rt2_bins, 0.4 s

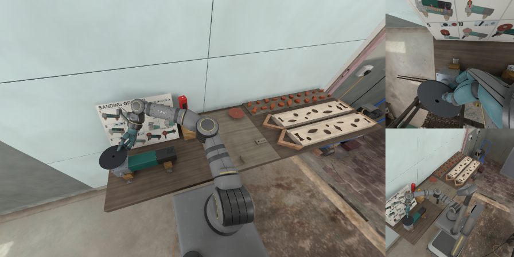R 399 375 169, -71 69 -14, 13 -7 -99, 0, tips 12 35 104, 16 45 105, 2 46 105. Base. Camera 15 139 675, 63 -17 -76, -27 -96 0

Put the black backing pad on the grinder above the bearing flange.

0 128 128 119 129 134 129 255 128 128 128 128 128 128 128 128 128 128 128 128
